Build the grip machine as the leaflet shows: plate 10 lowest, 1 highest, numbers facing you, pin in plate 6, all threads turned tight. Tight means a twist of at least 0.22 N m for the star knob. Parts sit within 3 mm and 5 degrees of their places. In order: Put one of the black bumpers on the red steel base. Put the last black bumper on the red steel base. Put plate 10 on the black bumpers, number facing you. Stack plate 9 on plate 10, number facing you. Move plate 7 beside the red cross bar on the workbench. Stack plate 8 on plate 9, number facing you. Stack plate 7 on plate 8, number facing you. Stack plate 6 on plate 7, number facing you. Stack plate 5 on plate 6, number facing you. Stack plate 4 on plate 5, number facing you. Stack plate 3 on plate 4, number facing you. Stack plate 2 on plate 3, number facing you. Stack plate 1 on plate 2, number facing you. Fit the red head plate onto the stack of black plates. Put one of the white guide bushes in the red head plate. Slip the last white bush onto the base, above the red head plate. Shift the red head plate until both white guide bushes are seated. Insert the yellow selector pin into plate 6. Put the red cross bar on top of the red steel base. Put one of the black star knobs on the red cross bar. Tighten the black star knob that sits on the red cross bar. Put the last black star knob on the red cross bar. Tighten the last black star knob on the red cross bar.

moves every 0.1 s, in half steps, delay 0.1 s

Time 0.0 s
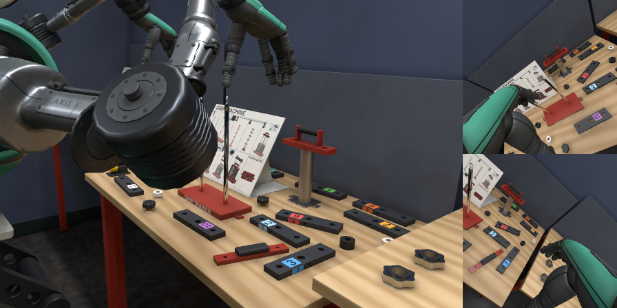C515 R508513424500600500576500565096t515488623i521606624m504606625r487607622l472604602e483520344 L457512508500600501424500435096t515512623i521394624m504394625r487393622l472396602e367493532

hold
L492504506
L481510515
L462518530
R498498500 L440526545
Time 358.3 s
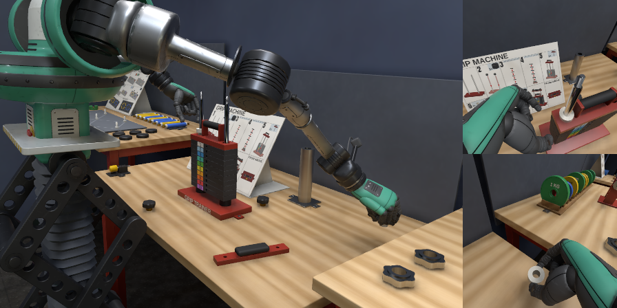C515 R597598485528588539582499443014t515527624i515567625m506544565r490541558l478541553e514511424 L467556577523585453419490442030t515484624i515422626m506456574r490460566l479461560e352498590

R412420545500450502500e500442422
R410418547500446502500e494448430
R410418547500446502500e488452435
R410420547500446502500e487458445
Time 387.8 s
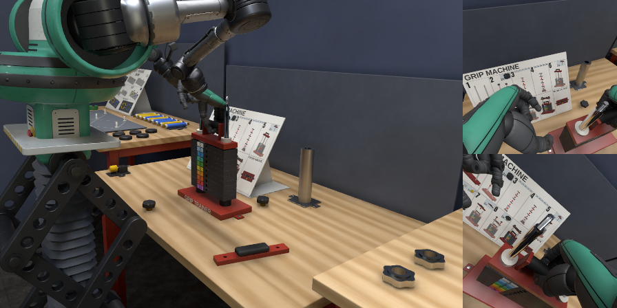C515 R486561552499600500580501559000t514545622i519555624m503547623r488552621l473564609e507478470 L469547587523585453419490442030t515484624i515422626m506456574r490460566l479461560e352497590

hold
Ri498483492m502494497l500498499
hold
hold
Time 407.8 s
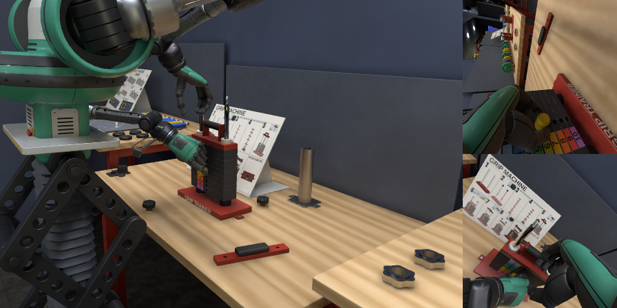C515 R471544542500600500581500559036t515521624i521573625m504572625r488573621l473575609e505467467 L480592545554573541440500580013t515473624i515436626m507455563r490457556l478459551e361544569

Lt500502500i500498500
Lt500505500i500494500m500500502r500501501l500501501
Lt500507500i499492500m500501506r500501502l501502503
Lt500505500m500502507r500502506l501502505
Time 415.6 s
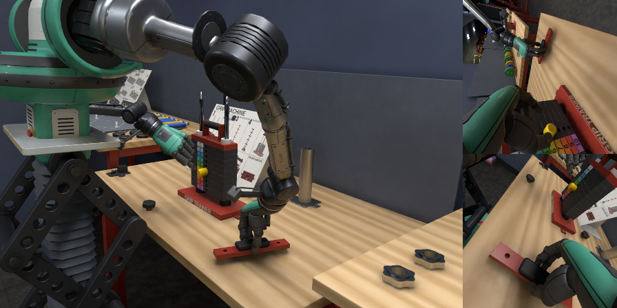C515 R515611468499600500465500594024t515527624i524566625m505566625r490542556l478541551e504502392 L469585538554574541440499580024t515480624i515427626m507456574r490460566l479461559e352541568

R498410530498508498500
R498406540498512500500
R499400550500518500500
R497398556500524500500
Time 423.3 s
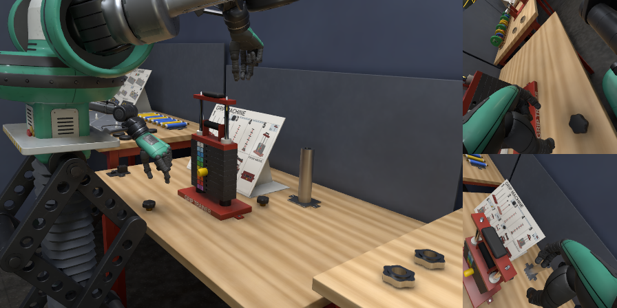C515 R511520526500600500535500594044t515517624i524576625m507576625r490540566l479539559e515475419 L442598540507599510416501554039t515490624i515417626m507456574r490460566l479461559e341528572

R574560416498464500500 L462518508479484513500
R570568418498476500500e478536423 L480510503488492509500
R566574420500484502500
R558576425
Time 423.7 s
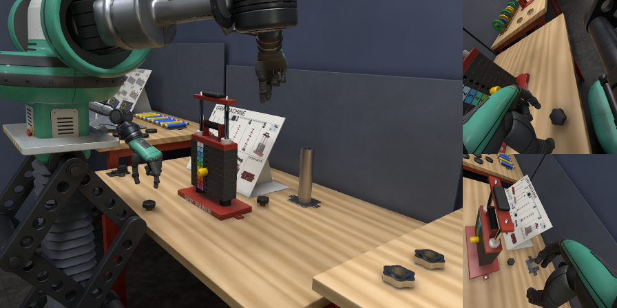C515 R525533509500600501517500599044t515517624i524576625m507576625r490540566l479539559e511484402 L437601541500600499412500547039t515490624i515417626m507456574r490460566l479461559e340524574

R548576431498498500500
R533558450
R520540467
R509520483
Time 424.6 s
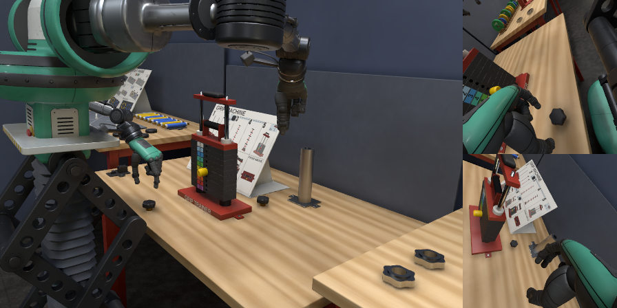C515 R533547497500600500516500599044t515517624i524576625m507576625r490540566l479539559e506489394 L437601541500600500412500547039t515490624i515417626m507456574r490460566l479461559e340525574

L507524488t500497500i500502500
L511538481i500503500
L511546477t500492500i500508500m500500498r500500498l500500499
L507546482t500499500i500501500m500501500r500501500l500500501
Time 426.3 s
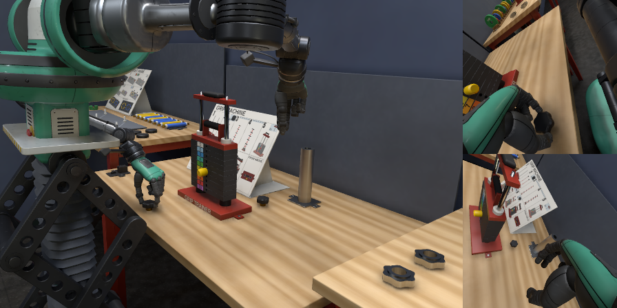C515 R533547497500600500516500599044t515517624i524576625m507576625r490540566l479539559e507489394 L439615536500600500412500547024t515481625i515427626m507456574r490460566l479461560e343536566

Lt501487498i502513497m500500497r500500497l501500497
Lt501485497i502514497m500500497r500500497
Lt501485497i502515497m500500497r500500497l501499497
Li501515497m500500497r500500497
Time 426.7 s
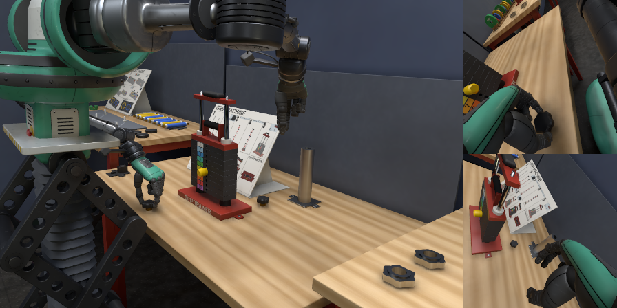C515 R533547497500600500516500599044t515517624i524576625m507576625r490540566l479539559e507489394 L439615536500600500412500547023t515480624i516428625m507456570r490460563l479461557e343536566

Lm500500497r500500497l500500498
Lm500500497r500500497l500500498
hold
Lm500500497r500499497l500499498
hold
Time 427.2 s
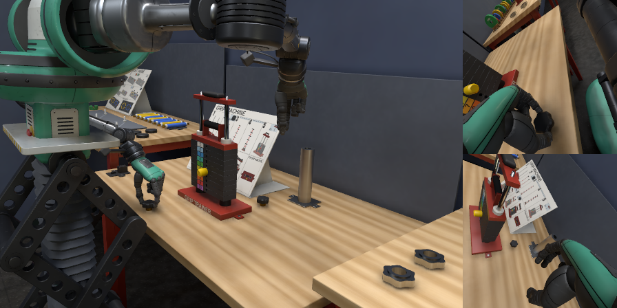C515 R533547497500600500516500599044t515517624i524576625m507576625r490540566l479539559e506489394 L439615536500600500412500547023t515480624i515429625m507456566r490460559l479460554e343536566

hold
L500490498t500485497m500499498r500499499l500499498
L500476500
L500456502
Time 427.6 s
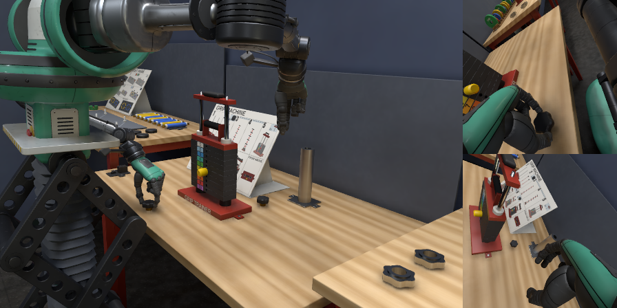C515 R533547497500600500516500599044t515517624i524576625m507576625r490540566l479539559e507489394 L439614535500600500412500547023t515480624i515428625m507456564r490459557l478459551e342535567

L502438504r499499499
L507418514
L511406525
L516394537500500500500
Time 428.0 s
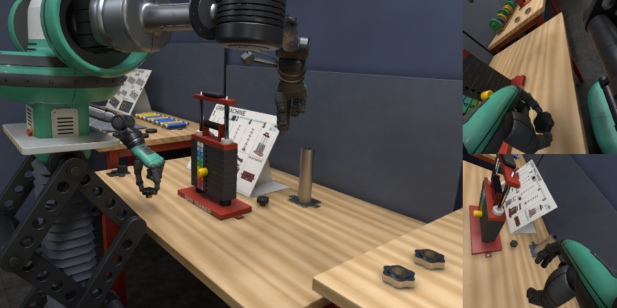C515 R533547497500600500516500599044t515517624i524576625m507576625r490540566l479539559e506489394 L440599537500600500412500547023t515480624i515428625m507455563r490458556l478458551e341528573

L519388547
L517384551
L517382551e504428538
L515380549e504428530
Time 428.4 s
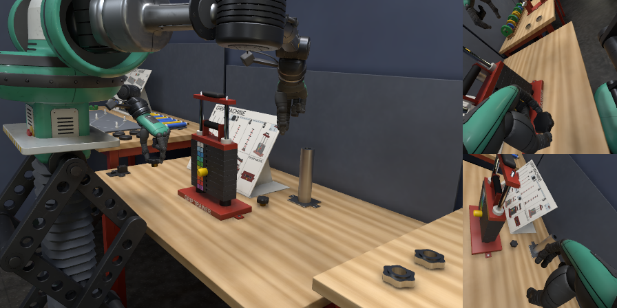C515 R533547498500600500516500599044t515517624i524576625m507576625r490540566l479539559e507489394 L443576547500600500412500547023t515480624i515428625m507455563r490458556l478458551e343513582

L513380549e503428524
L513380547e503436518
L514380543e507464512
L518376539498498500500e515506509
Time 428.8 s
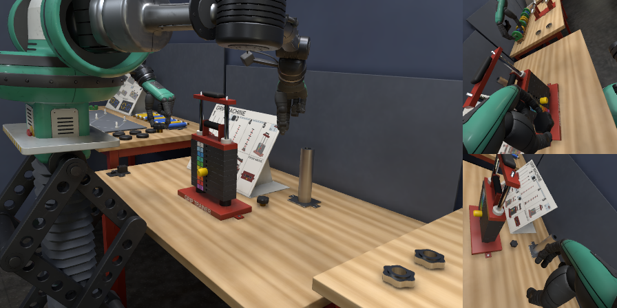C515 R533547497500600500516500599044t515517624i524576625m507576625r490540566l479539559e506489394 L446551556500600500412500547023t515480624i515428625m507455563r490458556l478458551e344500586

L520376533498494500500
L524378529500488500500
L529378524500478500500
L539378518500466500500
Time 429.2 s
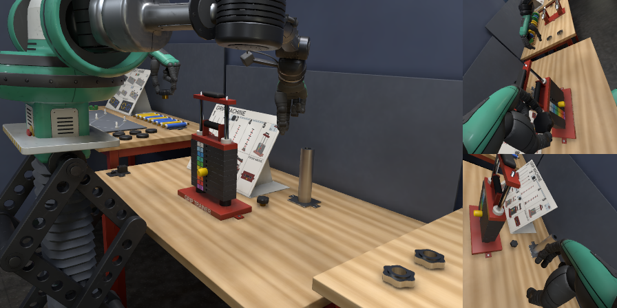C515 R533547497500600500516500599044t515517624i524576625m507576625r490540566l479539559e507489394 L450525563501600500409500542023t515480624i515428625m507455563r490458556l478458551e354507589

L547384513500458502500
L557402513500448502500
L565428516500442500500
L565478520502440500500
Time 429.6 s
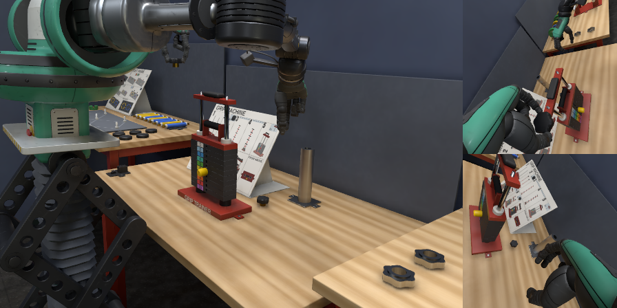C515 R533547498500600500516500599044t515517624i524576625m507576625r490540566l479539559e507489394 L460503566500600500400500510023t515480624i515428625m507455563r490458556l478458551e377506594

L558530527502444500500
L542574530502454498500
L526594529502464498500
L511582523502478500500
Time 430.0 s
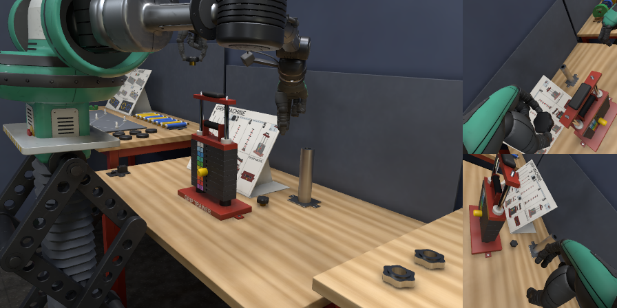C515 R533547497500600500516500599044t515517624i524576625m507576625r490540566l479539559e507489394 L471511572499600500404499473023t515480624i515428625m507455563r490458556l478458551e381509593

L505558516502488500500
L502530508
hold
hold
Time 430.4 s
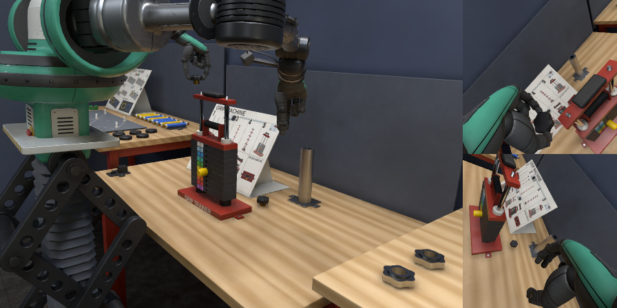C515 R533547498500600500516500599044t515517624i524576625m507576625r490540566l479539559e506489394 L473521574499600500406500465023t515480624i515428625m507455563r490458556l478458551e378511593

hold
L504504492
L507506482500498498500
L514510469
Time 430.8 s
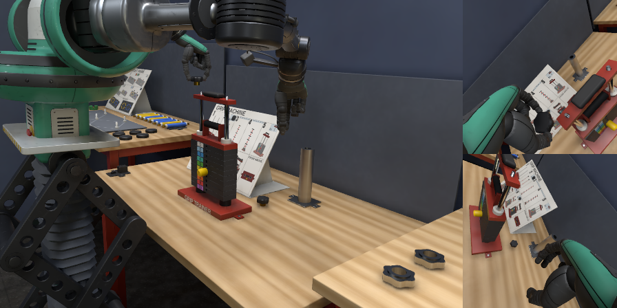C515 R533547498500600500516500599044t515517624i524576625m507576625r490540566l479539559e506489394 L473522573500600501406500465023t515480624i515428625m507455563r490458556l478458551e379512593

L518514461500500498500
L518516463
L513514473
L505514486
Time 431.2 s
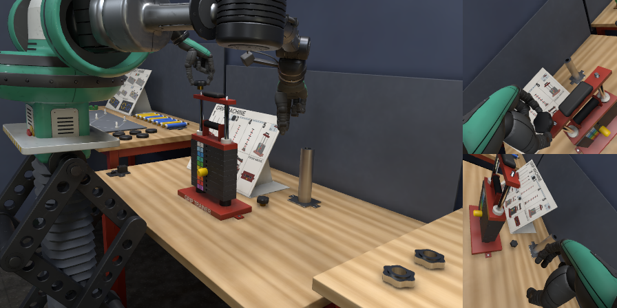C515 R533547497500600500516500599044t515517624i524576625m507576625r490540566l479539559e507489394 L477525566501600501406501465023t515480624i515428625m507455563r490458556l478458551e384514591

L502512494
L500510498
L500506500
hold
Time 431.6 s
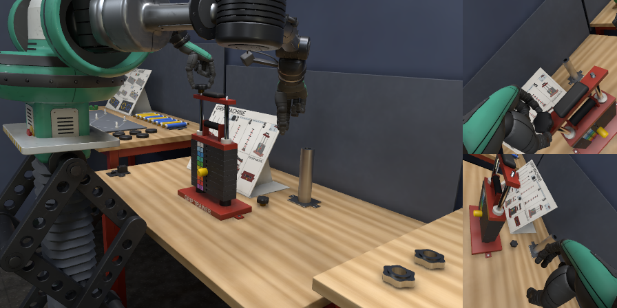C515 R533547498500600500516500599044t515517624i524576625m507576625r490540566l479539559e507489394 L477527565501600500406501465023t514479624i515428626m507455563r490458556l478458551e384515591

hold
L498500498502524498500t503482496i503519495r500499500
L498500498500548498500t503471491i504530490m500500501r500499501l500500501
L498500498500570500500t504466488i505535486r500499500
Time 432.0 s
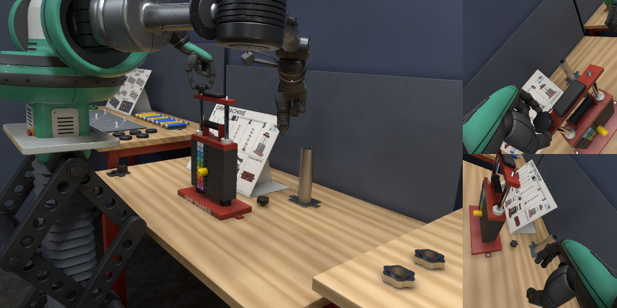C515 R533547498500600500516500599044t515517624i524576625m507576625r490540566l479539559e507489394 L477527565502600501402502480022t515478624i514428625m507455563r490457556l478458551e381515591

L498500498500582500500t503474492i505527491m499500500
L500500498498580498500t501492498i501510498m500500499r500500499l500500499
L500500496498568498500t502501500i496499500
L500500496500542500500t501502500i498499500
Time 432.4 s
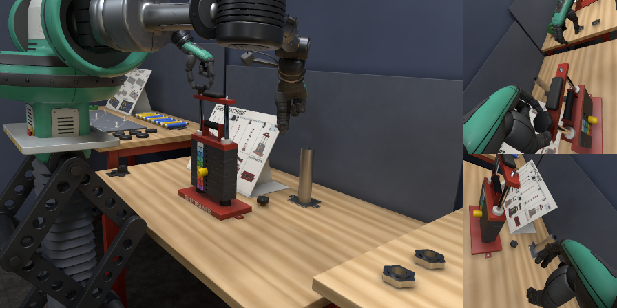C515 R533547498500600500516500599044t515517624i524576625m507576625r490540566l479539559e507489394 L477527565502600500406502534024t514480624i515427626m506455563r490457556l478458551e380515591

L498500498500514500500t500502500i499498500
L498498500500486500500t500502500i500498500
L498498502500464500500t500505501i500494500m500500502r500501502l501500501
L498498502500438502500t500504501i500495500m500501506l501501503
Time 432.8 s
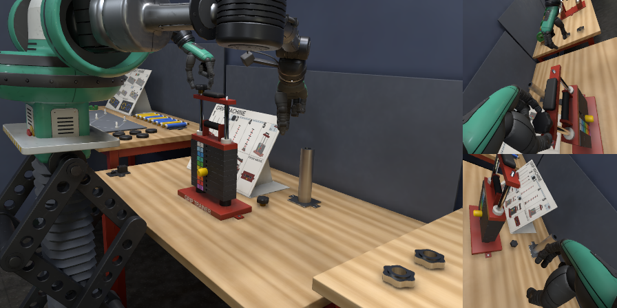C515 R533547497500600500516500599044t515517624i524576625m507576625r490540566l479539559e506489394 L477527565502600500405502530029t514483624i514424626m507455563r490457556l478458551e379515592

L498500502500418504500i500497500m500502507r500500505l501502506
L500498500502410502500t501500500m500501507r500501504l500501504
L502498498502410500500m500500505r500503504
L502498500502420500500m500499504r500502504l500500502
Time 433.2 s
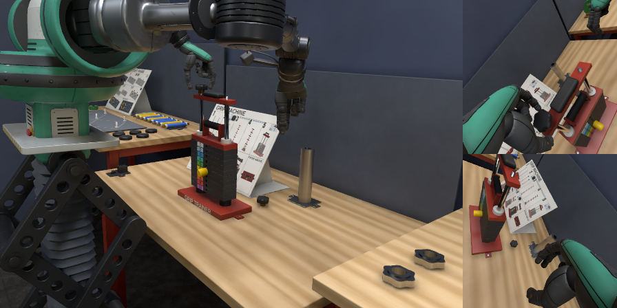C515 R533547497500600500516500599044t515517624i524576625m507576625r490540566l479539559e506489394 L476527565500600500405500469032t515485625i514421626m507457572r490459562l478460556e383515592

L500498500502436500500r500500504
L500498500500464500500
Ll501500502
L498500500500498502500r500500501
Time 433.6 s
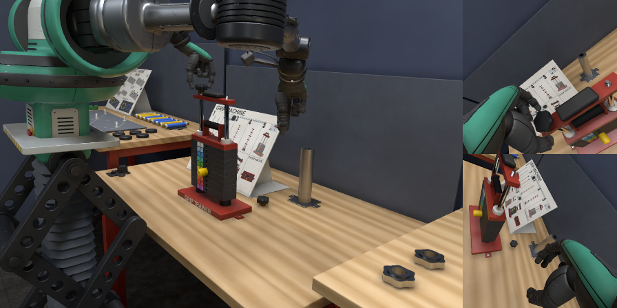C515 R533547497500600500516500599044t515517624i524576625m507576625r490540566l479539559e507489394 L477527565501600500418501442032t515485625i514421626m507456574r490460565l478460558e389516591

hold
Ll500501501
L500500498
L494500494
L489500487500502502500
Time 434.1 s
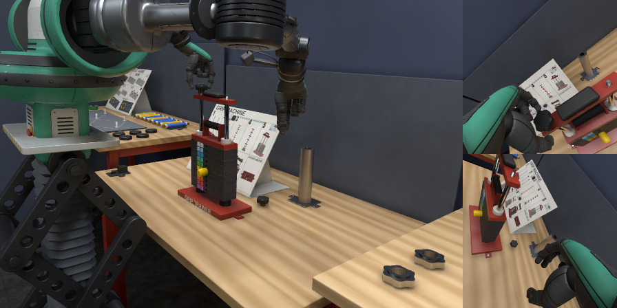C515 R533547497500600500516500599044t515517624i524576625m507576625r490540566l479539559e507489394 L476527565500600500418500442032t515485625i514421626m507456574r490460566l478461560e389516591

L492500472i501501500e510496501
L498500456
L491500452i502507500
L480498461i501511500
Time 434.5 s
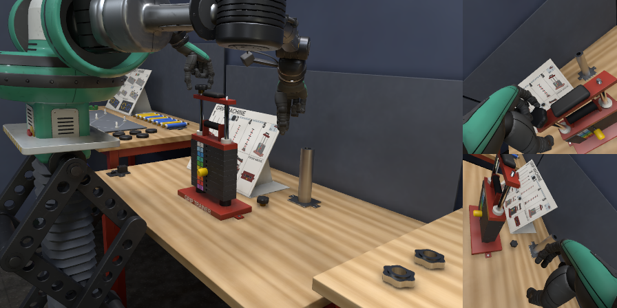C515 R533547498500600500516500599044t515517624i524576625m507576625r490540566l479539559e507489394 L475527559500600500418500443036t515485625i515413626m507456574r490460566l478461560e393516590

L467498482i500512499e480488507
L458500502i500510499e457474514
L459500524i499506499e443474515
L464500542
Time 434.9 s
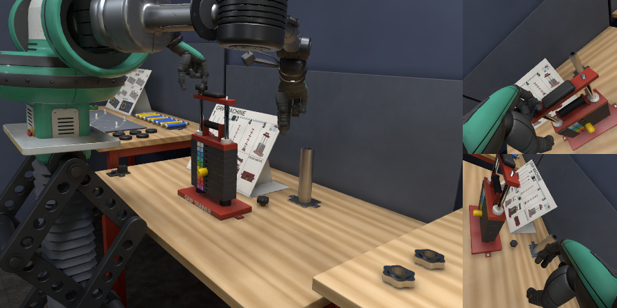C515 R534547497499600500516500599044t515517624i524576625m507576625r490540566l479539559e506489394 L469527555500600501417500444029t515485625i518427625m507456574r490460566l478461560e386512592

L481500549i497496500
L501500548i497492501
L520502535i498490501
L533502518i498489501
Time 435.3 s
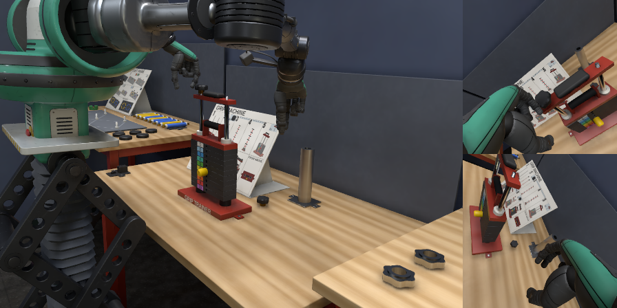C515 R533546498500600500516500599044t515517624i524576625m507576625r490540566l479539559e506489394 L466527564499600500418500443027t515485625i515431624m507456574r490460566l478461560e379510593

L542502496i499488501
L543502476i500489501
L536500458i501496500
L521500451i502503501
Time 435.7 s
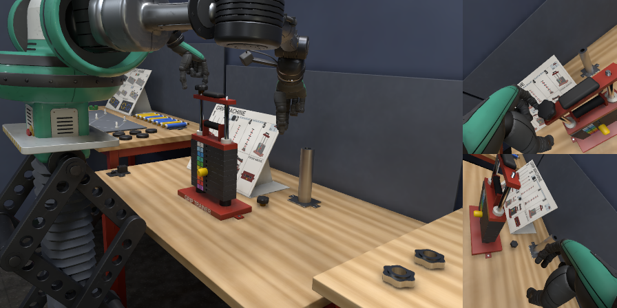C515 R533547498500600500516500599044t515517624i524576625m507576625r490540566l479539559e507489394 L473527564499600500418500442036t515485625i512413625m507456574r490460566l478461560e388512592

L499500454i503507501
L480500465i503509501
L467500486i502510500
L460500504i500511499
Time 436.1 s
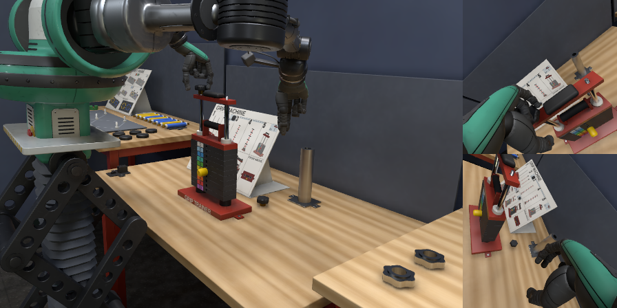C515 R534547497499600500516500599044t515517624i524576625m507576625r490540566l479539559e507489394 L473527555500600501418500443035t515485625i516414626m507456574r490460566l478461560e391513591

L461500524i499509499
L464500542i497506499
L481500551i497498500
L499502550i497493501
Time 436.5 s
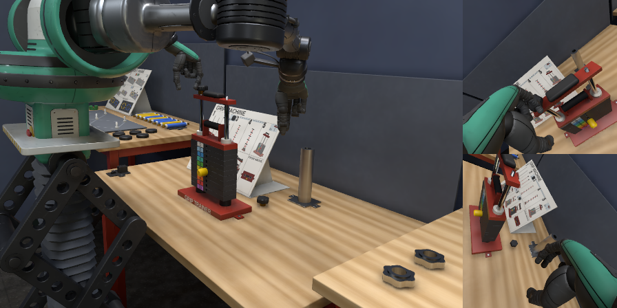C515 R533546497500600500516500599044t515517624i524576625m507576625r490540566l479539559e506489394 L466527559500600501417500444027t515485625i517431624m507456574r490460566l478461560e380512593

L520502537i497491501
L533502520500498500500i497489501
L542502496i498488501
L545500476i499488501
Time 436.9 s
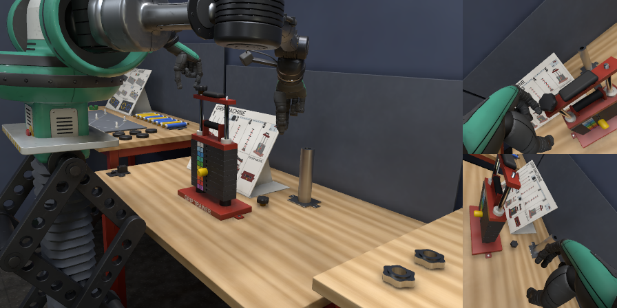C515 R533546498500600500516500599044t515517624i524576625m507576625r490540566l479539559e507489394 L469527566499600500418500442030t515485625i514425625m507456574r490460566l478461560e383512592

L536500460
L521500453i502503500e544502494
L499500454i503507500
L482498463i503509500
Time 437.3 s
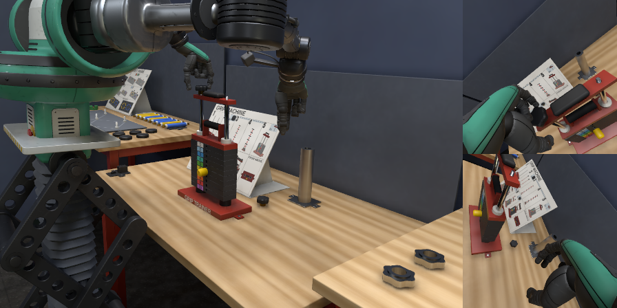C515 R534547497499600500516500599044t515517624i524576625m507576625r490540566l479539559e507489394 L475527559499600501418500442037t515485625i513411625m507456574r490460566l478461560e392513591

L467498484i502511500
L460498504i500511500
L459500524i499510500
L464500542i497506500
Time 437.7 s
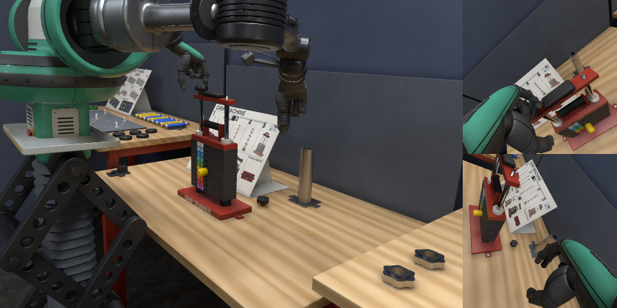C515 R534547497499600500516500599044t515517624i524576625m507576625r490540566l479539559e506489394 L469527555500600500417500444031t515485625i519424625m507456574r490460566l478461560e386513592

L479500553i497498500
L499502550i497494500
L520502535i497491500
L533500516i498490501
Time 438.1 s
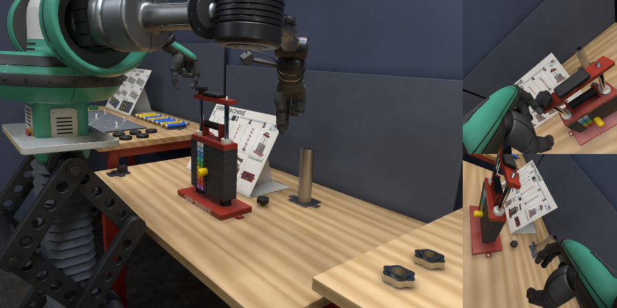C515 R533546498500600500516500599044t515517624i524576625m507576625r490540566l479539559e506489394 L466527565500600500418500443028t515485625i515429625m507456574r490460566l478461560e379511593

L542500496i499490501
L543500476i500492501
L534500458i501498500
L519500451i502504500
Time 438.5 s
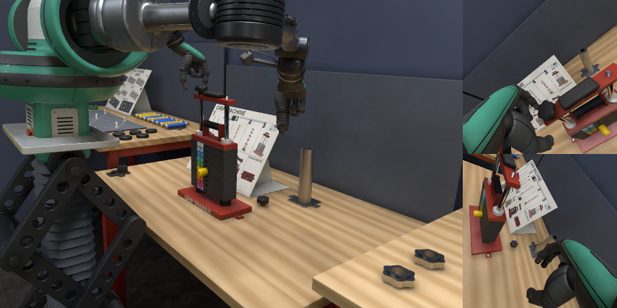C515 R533547498500600500516500599044t515517624i524576625m507576625r490540566l479539559e507489394 L473527564499600500419500442036t515485625i512413625m507456574r490460566l478461560e388513592

L499500454i503508500
L482500463i503511500
L467500484i502511500
L458500502i500511500
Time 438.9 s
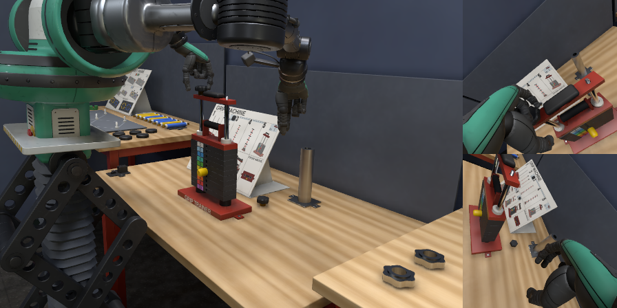C515 R534547497499600500516500599044t515517624i524576625m507576625r490540566l479539559e507489394 L473527555500600501418500443035t515485625i516416625m507456574r490460566l478461560e391514591

L459500524i499509500
L464500542
L481500551i498497500
L499500548i497493500
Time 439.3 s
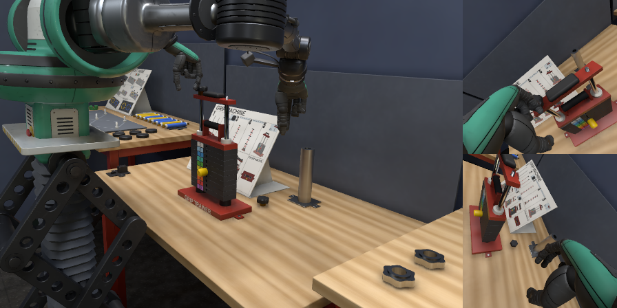C515 R533546497500600500516500599044t515517624i524576625m507576625r490540566l479539559e506489394 L466527560500600501418500443027t515485625i517431625m507456574r490460566l478461560e380512592

L518500535i497490501
L533500518i498489501e518496501
L542502496i499489501
L543500480i500489500
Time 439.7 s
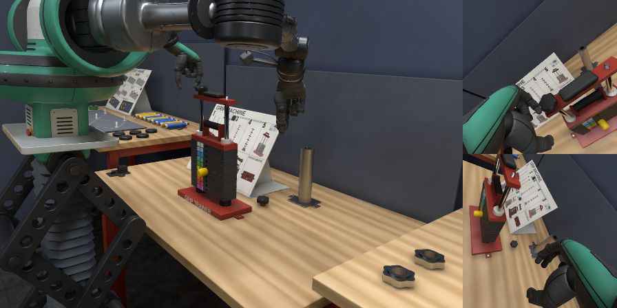C515 R533546498500600500516500599044t515517624i524576625m507576625r490540566l479539559e507489394 L469527566499600500418500442030t515485625i514425625m507456574r490460566l478461560e383512593

L529500478
L511500485
Li502505501
Li502507501
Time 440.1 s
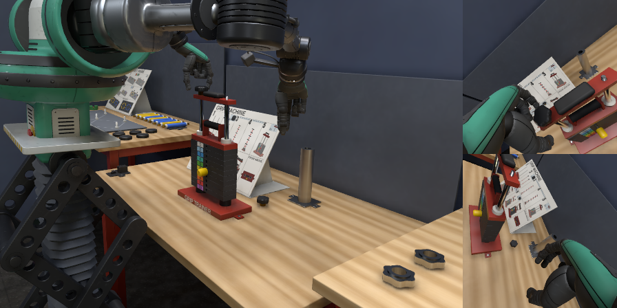C515 R534547497499600500516500599044t515517624i524576625m507576625r490540566l479539559e507489394 L474528563499600501418500442036t515485625i513413625m507456574r490460566l478461560e387513592

Li503509501
L500500496i502511500
L504500492i502512500
L503500486i502513500
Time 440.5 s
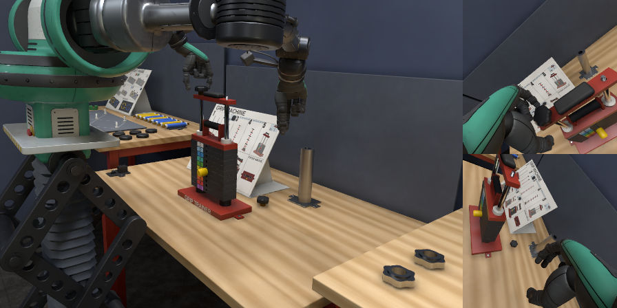C515 R533547498500600500516500599044t515517624i524576625m507576625r490540566l479539559e507489394 L474527563500600501418500442036t515485625i515414625m507456574r490460566l478461560e388513592

L503500484i502514499
L503500484i501515499
L503500486i501515499
L499500486i500515499
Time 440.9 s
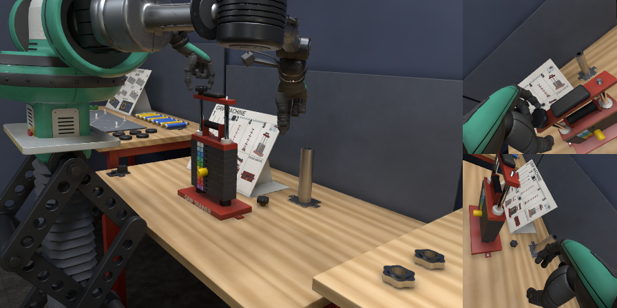C515 R534547498499600500516500599044t515517624i524576625m507576625r490540566l479539559e506489394 L476527561500600500418500443034t515485625i516417625m507456574r490460566l478461560e391513591

L495498486
L491498486i500513498
L491500486i500513498
L491500488
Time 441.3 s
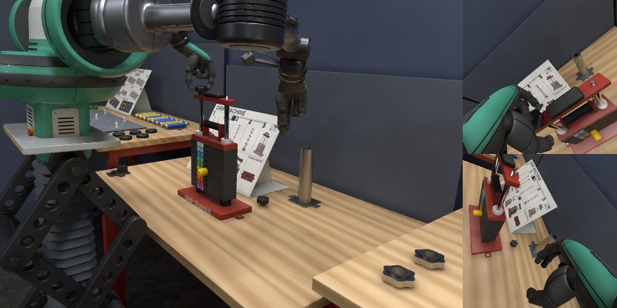C515 R534547497499600500516500599044t515517624i524576625m507576625r490540566l479539559e506489394 L476527558500600500418500443032t515485625i516421625m507456574r490460566l478461560e392514591

L489498489
L487498491i499508499
L486498493
L486500495i499501500
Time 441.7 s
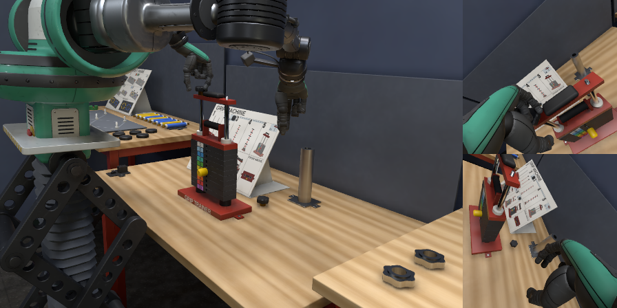C515 R533547497500600500516500599044t515517624i524576625m507576625r490540566l479539559e506489394 L474527556500600500418500443027t515485625i516431624m507456574r490460566l478461560e392514591

L488500495i499497501
L490500495i499495501
L490500499i499495501
L488500501i499495500
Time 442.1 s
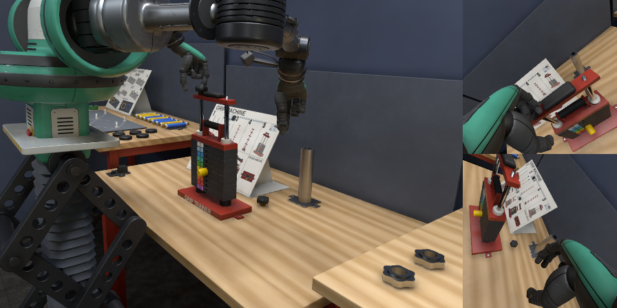C515 R533547497500600500516500599044t515517624i524576625m507576625r490540566l479539559e506489394 L472527555500600500418500443029t515485625i515428625m507456574r490460566l478461560e391514591

L486500503i499495500
L484500505i498496500
L484498507i498497500
L484498509
